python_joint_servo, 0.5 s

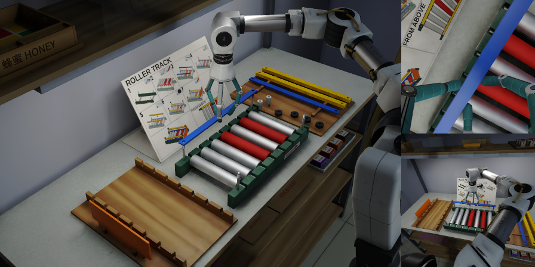R joints 110 36 -103 77 -78 89 39, 627 -157 949, 0 0 -100, -100 0 0, 37, tips 0 -17 201, 25 14 200, -25 14 200. Torso joints 280. Base. Camera -110 835 1815, 51 -61 -61, -77 -64 -1
arm.servo_j([1.921, 0.633, -1.790, 1.344, -1.366, 1.550, 0.685])
arm.gripper.move(0.037)
arm.move_thumb(0.000, -0.017, 0.201)
arm.move_index(0.025, 0.014, 0.200)
arm.move_middle(-0.025, 0.014, 0.200)
torso.move(0.280)
base.move(0.000, 0.000, 0.000)

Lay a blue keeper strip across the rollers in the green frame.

arm.servo_j([1.905, 0.637, -1.794, 1.353, -1.377, 1.532, 0.690])
arm.gripper.move(0.022)
arm.move_thumb(0.000, -0.013, 0.200)
arm.move_index(0.024, 0.012, 0.199)
arm.move_middle(-0.024, 0.011, 0.199)
